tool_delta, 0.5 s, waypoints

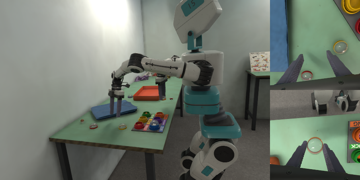R 182 395 1305, 0 100 1, -52 1 -86, 51. L -173 420 1093, -16 98 -13, 62 0 -78, 73. Base. Camera 485, -2 24 97, 100 9 0

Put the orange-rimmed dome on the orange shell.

R542645505499500484490 L385453524513486546500 B500500500
